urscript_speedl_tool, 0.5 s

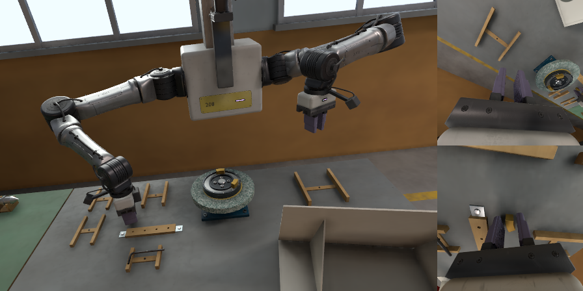R -338 607 655, 0 100 0, -34 0 94, 26. L 243 367 718, 0 100 0, -87 0 -50, 19. Base. Camera 627, -4 49 87, 100 9 0

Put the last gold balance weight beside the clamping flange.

speedl(in_tool([0.000, 0.000, 0.001, 0.00, 0.00, 0.00]), a=5) # right
rq_move(251) # right
speedl(in_tool([0.000, 0.000, 0.000, 0.00, 0.00, 0.00]), a=5) # left
rq_move(205) # left
set_base([0.000, 0.000, 0.000])
